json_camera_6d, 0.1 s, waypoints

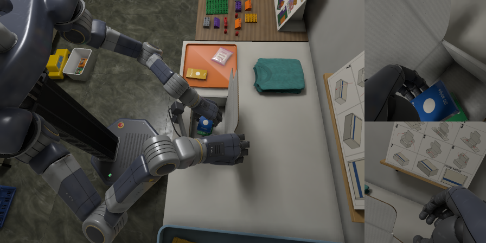R 136 53 598, 37 2 93, 93 -7 -37, 26, tips 15 26 124, 21 67 125, 4 67 125, -13 68 122, -27 70 109. L 100 1 877, 8 38 92, -95 -25 18, 52, tips 15 -12 124, 21 -79 125, 4 -79 125, -13 -79 121, -28 -74 110. Base. Camera 901, -8 -39 -92
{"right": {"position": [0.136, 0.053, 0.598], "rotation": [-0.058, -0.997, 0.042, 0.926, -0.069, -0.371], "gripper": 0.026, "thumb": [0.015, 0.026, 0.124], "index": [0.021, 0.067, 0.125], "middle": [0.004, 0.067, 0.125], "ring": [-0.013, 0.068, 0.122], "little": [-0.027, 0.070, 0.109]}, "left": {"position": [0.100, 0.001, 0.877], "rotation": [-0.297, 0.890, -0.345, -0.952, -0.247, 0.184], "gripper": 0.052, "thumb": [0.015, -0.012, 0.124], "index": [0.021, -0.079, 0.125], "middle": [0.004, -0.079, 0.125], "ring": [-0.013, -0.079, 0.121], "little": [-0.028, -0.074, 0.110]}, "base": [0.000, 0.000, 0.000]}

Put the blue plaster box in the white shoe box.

{"right": {"position": [0.136, 0.053, 0.598], "rotation": [-0.060, -0.997, 0.045, 0.926, -0.072, -0.371], "gripper": 0.026, "thumb": [0.015, 0.026, 0.124], "index": [0.021, 0.067, 0.125], "middle": [0.004, 0.067, 0.126], "ring": [-0.013, 0.068, 0.122], "little": [-0.027, 0.070, 0.109]}, "left": {"position": [0.105, 0.018, 0.916], "rotation": [-0.298, 0.890, -0.344, -0.951, -0.246, 0.187], "gripper": 0.038, "thumb": [0.015, -0.035, 0.120], "index": [0.021, -0.066, 0.124], "middle": [0.004, -0.071, 0.123], "ring": [-0.013, -0.077, 0.121], "little": [-0.028, -0.075, 0.110]}, "base": [0.001, 0.000, 0.000]}
